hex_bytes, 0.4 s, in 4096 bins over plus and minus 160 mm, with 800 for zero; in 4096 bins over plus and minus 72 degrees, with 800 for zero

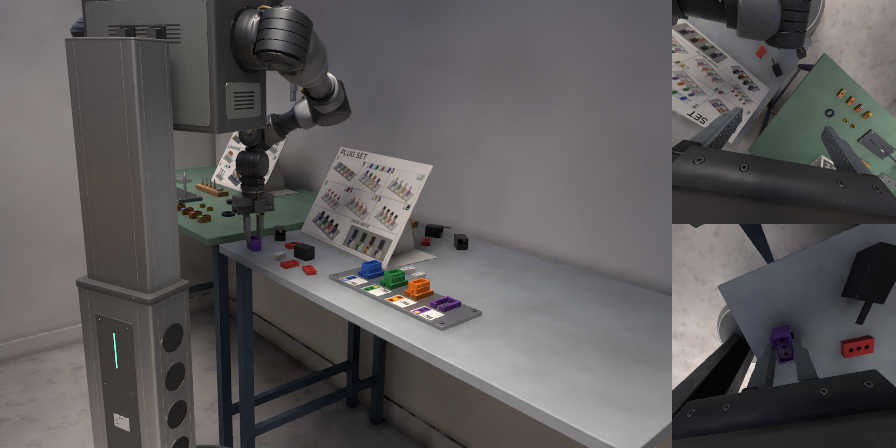R -225 463 1570, 0 100 0, 85 0 53, 25. L -177 79 1736, 0 100 0, -89 0 46, 110. Base. Camera 503, 1 26 97, 100 -2 0

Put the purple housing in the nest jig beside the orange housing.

7D08117418037FE80DFF3800800800800800800000800800800
